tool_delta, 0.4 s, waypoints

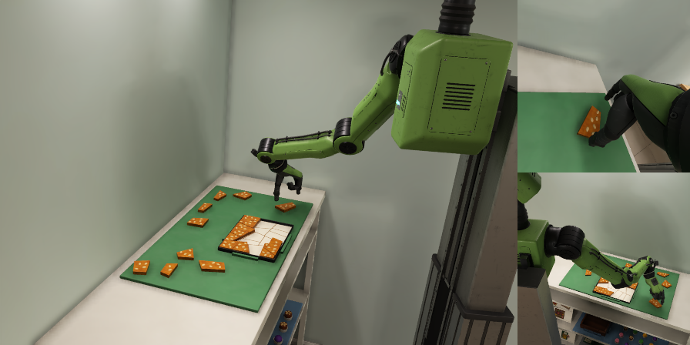R 155 702 1631, 5 100 6, 82 -7 56, 56, tips 15 -2 124, 15 95 125, 6 43 75, -10 40 66. Base. Camera 1618, 3 36 93, 100 -7 0

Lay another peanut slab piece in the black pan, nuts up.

R499498534506497500494t500506501i500495501m500500500r500500499 B500500499
